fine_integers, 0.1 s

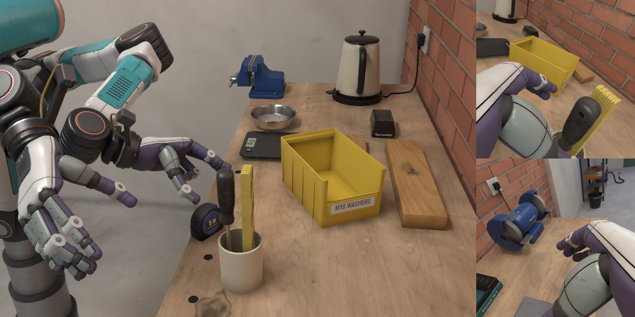R 497 -460 300, 77 3 -64, 3 -100 0, 93, tips 15 -10 122, 21 103 119, 4 105 123, -13 105 119, -28 102 98. L 546 -188 205, 77 -25 -58, -31 -95 0, 89, tips 15 4 123, 24 -99 121, 7 -100 123, -9 -31 78, -18 -32 70. Camera 731 -884 616, -17 87 -46, 99 17 -3
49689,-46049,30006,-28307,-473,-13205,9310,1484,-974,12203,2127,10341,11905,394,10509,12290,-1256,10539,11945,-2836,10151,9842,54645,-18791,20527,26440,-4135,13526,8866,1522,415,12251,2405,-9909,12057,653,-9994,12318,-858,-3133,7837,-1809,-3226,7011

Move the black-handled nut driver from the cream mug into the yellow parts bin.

49816,-46041,29967,-28306,-476,-13210,9310,1481,-970,12204,2128,10337,11907,393,10506,12291,-1256,10535,11947,-2836,10149,9843,56613,-19323,19069,26431,-4128,13521,7080,1523,-585,12250,2396,-8904,12307,653,-8890,12317,-864,-3147,7735,-1776,-3264,7044
